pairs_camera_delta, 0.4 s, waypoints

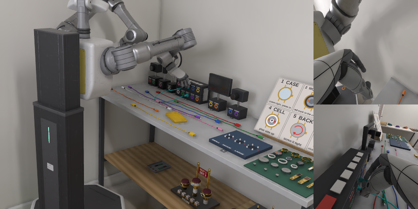R 183 -109 2139, 30 79 54, 61 28 -74, 0, tips 18 41 122, 19 61 124, 7 49 68, -11 47 60. L -264 -265 1979, -16 58 80, 98 -1 20, 17, tips 16 -27 122, 18 -74 123, 7 -47 80, -11 -44 71. Base. Camera 655, 6 -95 -32

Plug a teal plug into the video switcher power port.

R: position x=+9 y=-1 z=+7 rotation rx=+0.2 ry=+0.0 rz=-0.1 thumb thumb_x=+5 thumb_y=+34 thumb_z=-21 index index_x=+8 index_y=-33 index_z=-25 middle middle_x=+0 middle_y=+0 middle_z=+0 ring ring_x=+0 ring_y=+0 ring_z=+0 | L: position x=+2 y=+0 z=+1 rotation rx=+0.3 ry=+0.5 rz=+0.1 grip=+1 thumb thumb_x=+0 thumb_y=+1 thumb_z=+1 middle middle_x=+0 middle_y=-1 middle_z=+0 ring ring_x=+0 ring_y=+0 ring_z=+0 | base forward=+0 left=+0 turn_left=+0.1
